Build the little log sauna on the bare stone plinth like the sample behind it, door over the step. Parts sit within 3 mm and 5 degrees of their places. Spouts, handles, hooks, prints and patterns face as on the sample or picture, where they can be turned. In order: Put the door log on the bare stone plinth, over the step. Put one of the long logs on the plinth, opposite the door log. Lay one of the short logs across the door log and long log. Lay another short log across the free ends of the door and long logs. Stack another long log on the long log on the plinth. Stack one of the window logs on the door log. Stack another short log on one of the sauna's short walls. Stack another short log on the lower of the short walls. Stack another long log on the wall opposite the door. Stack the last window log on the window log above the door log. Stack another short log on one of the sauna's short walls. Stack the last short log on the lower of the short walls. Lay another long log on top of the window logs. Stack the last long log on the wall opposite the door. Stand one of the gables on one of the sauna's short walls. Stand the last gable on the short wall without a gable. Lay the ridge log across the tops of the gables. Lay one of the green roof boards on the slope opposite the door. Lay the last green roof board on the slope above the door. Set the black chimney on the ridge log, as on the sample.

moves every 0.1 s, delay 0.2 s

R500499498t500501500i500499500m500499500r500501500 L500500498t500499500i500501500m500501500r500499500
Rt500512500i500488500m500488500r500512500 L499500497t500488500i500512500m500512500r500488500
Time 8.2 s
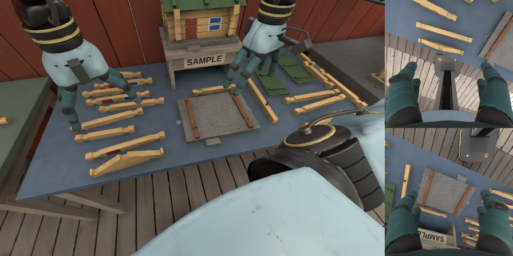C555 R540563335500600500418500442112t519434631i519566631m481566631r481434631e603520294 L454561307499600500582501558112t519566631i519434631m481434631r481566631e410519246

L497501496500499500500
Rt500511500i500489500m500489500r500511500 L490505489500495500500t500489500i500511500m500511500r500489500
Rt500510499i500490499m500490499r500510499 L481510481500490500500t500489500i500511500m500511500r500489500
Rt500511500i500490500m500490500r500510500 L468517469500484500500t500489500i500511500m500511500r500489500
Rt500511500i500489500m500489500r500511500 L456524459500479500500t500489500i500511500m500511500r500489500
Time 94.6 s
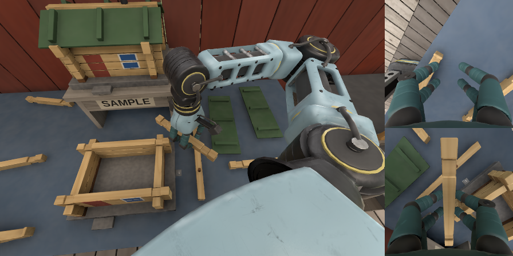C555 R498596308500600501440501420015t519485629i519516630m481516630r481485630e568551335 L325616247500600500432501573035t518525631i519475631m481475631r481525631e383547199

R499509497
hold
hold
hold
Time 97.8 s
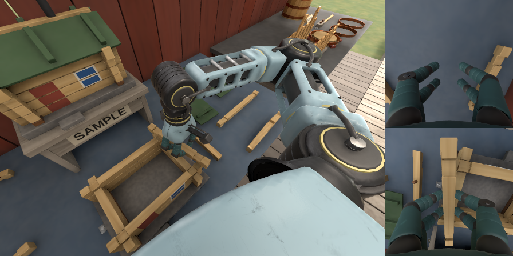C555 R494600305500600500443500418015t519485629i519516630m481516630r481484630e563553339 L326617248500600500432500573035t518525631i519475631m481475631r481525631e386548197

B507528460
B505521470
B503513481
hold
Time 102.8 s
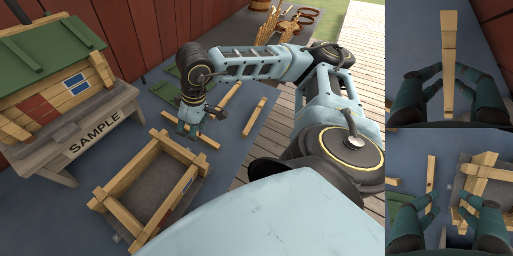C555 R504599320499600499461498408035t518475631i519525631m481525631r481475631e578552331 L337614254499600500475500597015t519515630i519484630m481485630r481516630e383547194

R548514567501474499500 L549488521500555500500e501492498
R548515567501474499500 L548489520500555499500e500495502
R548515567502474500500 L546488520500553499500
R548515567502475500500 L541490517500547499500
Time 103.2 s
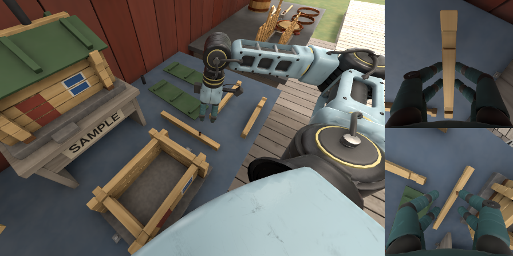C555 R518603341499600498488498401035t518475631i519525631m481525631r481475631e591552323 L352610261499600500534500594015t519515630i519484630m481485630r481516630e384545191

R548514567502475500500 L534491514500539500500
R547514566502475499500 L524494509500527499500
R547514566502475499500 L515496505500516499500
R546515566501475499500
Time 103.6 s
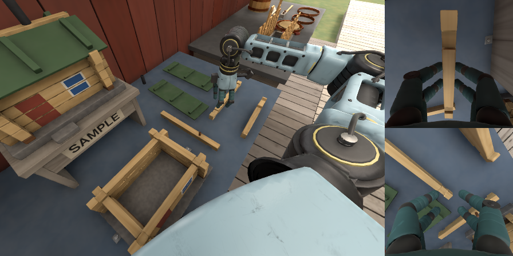C555 R532608363499600499516499401035t518475631i519525631m481525631r481475631e595552319 L364607266499600500576501565015t519515630i519484630m481485630r481516630e384544192

R545514565501475499500
R541513559502477499500e479504518
R536513551502480499500
R527514537502485499500 L500500499500500500500
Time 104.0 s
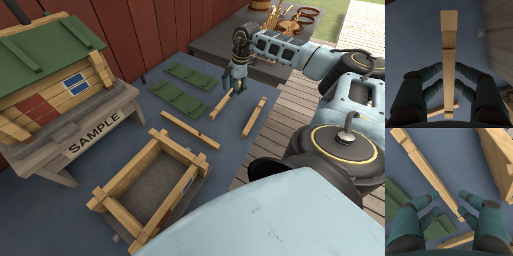C555 R547612384499600498542498409035t518475631i519525631m481525631r481475631e592554322 L367606267500600500582500558015t519515630i519484630m481485630r481516630e384543192

R518516525502490499500
R510517513
R505515506
hold
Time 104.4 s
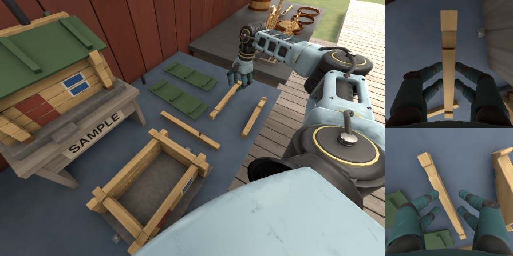C555 R555617396500600499557499418035t518475631i519525631m481525631r481475631e586555326 L367607267500600500582500558015t519515630i519484630m481485630r481516630e384543192

R500504500
hold
hold
Lt499474486i501541470m501540471r501461473
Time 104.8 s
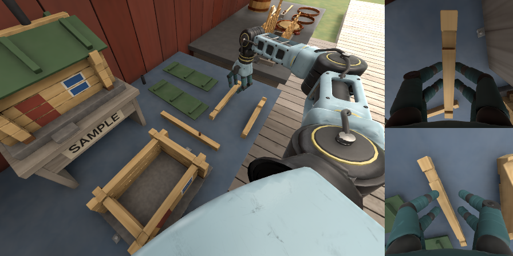C555 R556620397500600500557500418035t518475631i519525631m481525631r481475631e585556327 L367607267500600500582500558015t519515630i519484630m481485630r481516630e384543192

hold
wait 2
R499499498 L499500498
hold
R499499498
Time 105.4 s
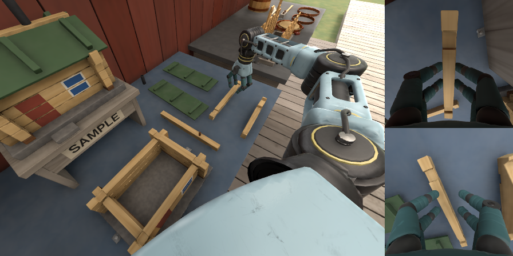C555 R556620397500600500557500418035t518475631i519525631m481525631r481475631e585556327 L367607267500600500582500558015t518516630i519484630m481484630r481516630e384543192

hold
hold
B500500501
B495496506
B486488515
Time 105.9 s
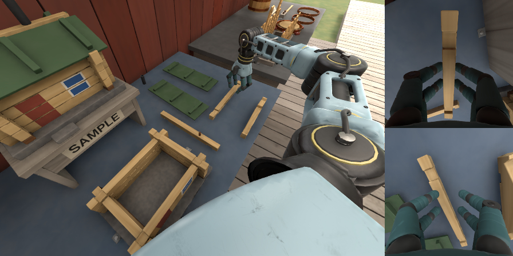C555 R556620397500600500557500418035t518475631i519525631m481525631r481475631e585556327 L366607267500600500582500558015t518516630i519484630m481484630r481516630e384543192

B475477527
B466468537
B460461544
B456457549
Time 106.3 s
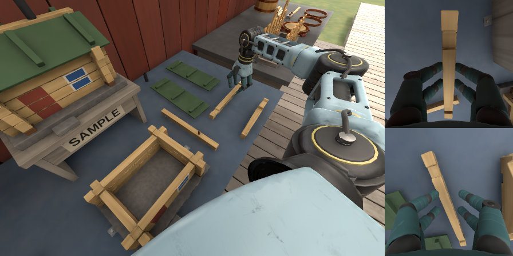C555 R557620397501600500557499418035t518475631i519525631m481525631r481475631e586556326 L367607266500600500582500558015t518516630i519484630m481484630r481516630e383543194

B454455552
B454456552
B456458549
B461463543
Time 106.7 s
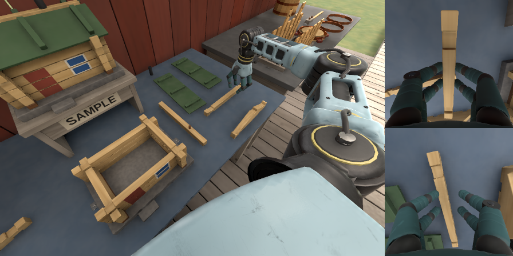C555 R555620397500600500557500418035t518475631i519525631m481525631r481475631e583556326 L366607267500600500582500558015t518516630i519484630m481484630r481516630e380543195

B468470535
B478479525
B488489514
Lt501475487
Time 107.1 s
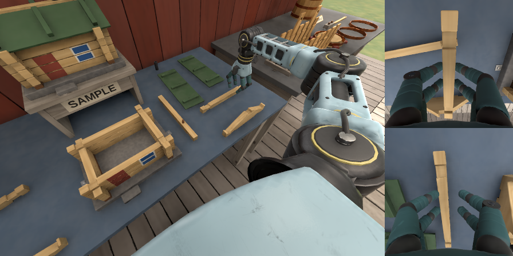C555 R555620398500600500557500418035t518475631i519525631m481525631r481475631e582556327 L366606267499600500582500558015t518516630i519484630m481484630r481516630e380544194

hold
hold
hold
hold
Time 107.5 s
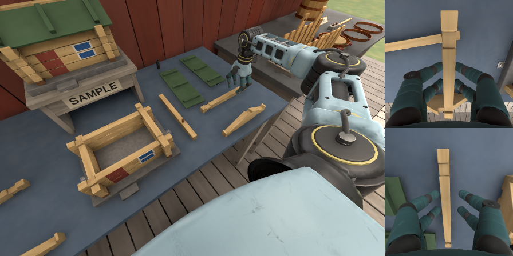C555 R555620397500600500557499418035t518475631i519525631m481525631r481475631e585556327 L366607267500600500582500558015t519516630i519484630m481485630r481516630e384543192

hold
hold
hold
hold
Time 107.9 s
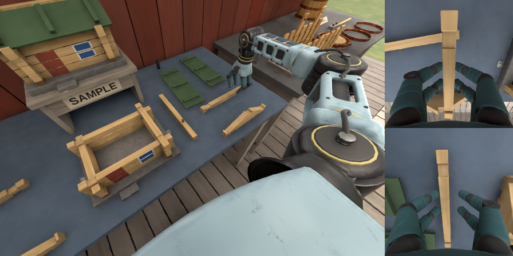C555 R555620397500600500557500418035t518475631i519525631m481525631r481475631e584556327 L366607267500600500582500558015t519516630i519484630m481485630r481516630e383543192

hold
R498499499 L503499500
R496499500500499500500 L506498503
R493499501 L515496509
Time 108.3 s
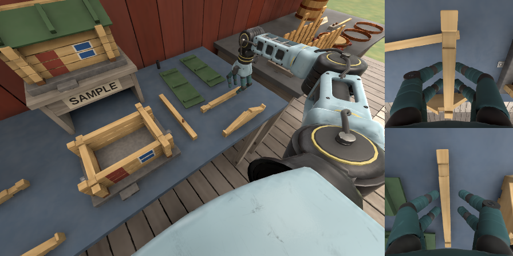C555 R556620397500600500557500418035t518475631i519525631m481525631r481475631e585556327 L366607267500600500582500558015t519516630i519484630m481485630r481516630e384543192

R493499502 L526493517
R495499501 L542489527
L554486535
L563484541
